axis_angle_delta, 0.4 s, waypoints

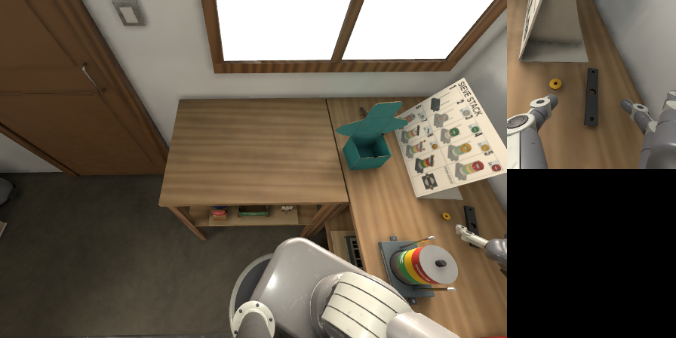R 563 -424 81, 73 1 -68, 23 -94 23, 112, tips 0 -72 176, 30 125 157, 0 63 178, -30 125 157. Base. Camera -4 189 874, 41 24 -88, 51 -86 0

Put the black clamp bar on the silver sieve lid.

position: 1.5 -0.2 -1.2; rotation: 0.03 0.99 -0.13 11.9; gripper: 8.2; thumb: 0.0 1.3 0.0; index: 0.0 -0.1 0.0; middle: 0.0 -1.9 -0.4; ring: 0.0 0.0 0.0
base: 0.0 0.0 0.0
